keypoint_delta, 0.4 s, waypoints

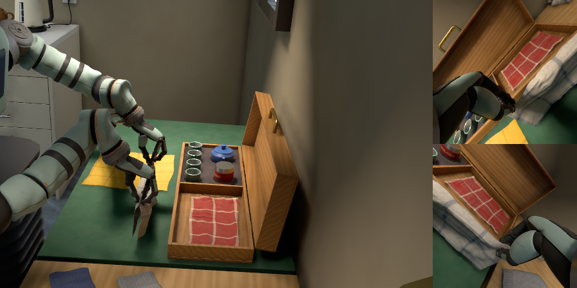R -133 572 973, -1 100 0, 100 1 0, 0, tips 11 34 103, 18 42 105, 3 49 103. L -133 571 1179, 0 100 0, -100 0 0, 0, tips 13 -33 104, 18 -41 105, 4 -47 102. Base. Camera 1483, 3 40 92, 100 -8 0

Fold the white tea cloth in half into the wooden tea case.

R529486500496500499505500500t505523489i498482491m500496498 L529486500501500500501500500t503475488i497520490m500501500 B500500500
